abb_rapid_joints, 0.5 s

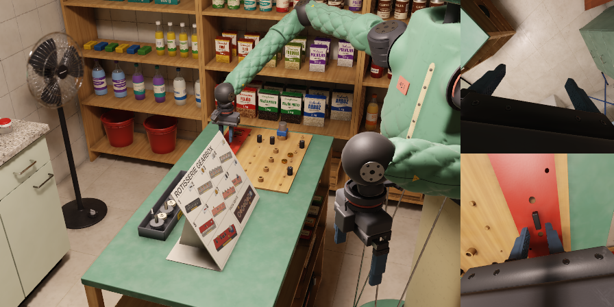R joints 70 89 -100 107 -101 61 -30, 534 -662 74, 0 -1 -100, 79 -62 0, 30. L joints 116 76 -105 102 98 -98 25, 694 580 487, 0 0 -100, 0 100 0, 110. Torso joints 887. Base. Camera 1138 1199 1135, -27 -82 -50, -94 33 -3
T_ROB_R: MoveAbsJ [69.6,89.1,-100.4,107.5,-101.1,60.6,-30.4], vmax, fine, tool0;
T_ROB_R: g_MoveTo 29.6;
T_ROB_L: MoveAbsJ [115.7,76.0,-105.0,101.6,97.9,-98.3,25.4], vmax, fine, tool0;
T_ROB_L: g_MoveTo 110.0;
Set_torso [887.5];
Set_base [0.0,0.0,0.0];

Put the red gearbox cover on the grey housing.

T_ROB_R: MoveAbsJ [67.2,87.2,-101.4,105.4,-102.0,57.3,-29.9], vmax, fine, tool0;
